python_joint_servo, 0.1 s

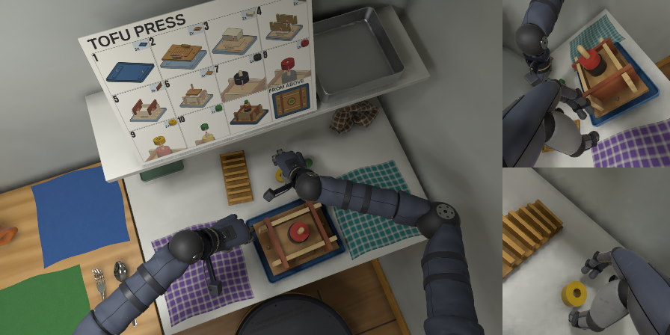R joints 65 33 -81 90 36 -66 65, 621 -127 46, 0 0 -100, 100 0 0, 60, tips 15 9 124, 24 84 125, 6 84 125, -10 40 66, -21 39 60. L joints 85 47 -91 112 99 -52 -23, 457 75 163, 0 0 -100, -12 99 0, 26, tips 15 -27 124, 24 -67 126, 7 -67 125, -10 -40 66, -22 -39 59. Torso joints 695. Base. Camera 341 84 1180, 28 -11 -96, -33 -94 1
right.servo_j([1.133, 0.577, -1.418, 1.576, 0.626, -1.160, 1.132])
right.gripper.move(0.060)
right.move_thumb(0.015, 0.009, 0.124)
right.move_index(0.024, 0.084, 0.125)
right.move_middle(0.006, 0.084, 0.125)
right.move_ring(-0.010, 0.040, 0.066)
right.move_little(-0.021, 0.039, 0.060)
left.servo_j([1.487, 0.818, -1.584, 1.949, 1.725, -0.915, -0.401])
left.gripper.move(0.026)
left.move_thumb(0.015, -0.027, 0.124)
left.move_index(0.024, -0.067, 0.126)
left.move_middle(0.007, -0.067, 0.125)
left.move_ring(-0.010, -0.040, 0.066)
left.move_little(-0.022, -0.039, 0.059)
torso.move(0.695)
base.move(0.000, 0.000, 0.000)

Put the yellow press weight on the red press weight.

right.servo_j([1.115, 0.569, -1.429, 1.551, 0.607, -1.131, 1.140])
right.gripper.move(0.059)
right.move_index(0.023, 0.084, 0.125)
left.gripper.move(0.025)
left.move_thumb(0.015, -0.026, 0.124)
left.move_ring(-0.010, -0.040, 0.065)
left.move_little(-0.021, -0.039, 0.059)
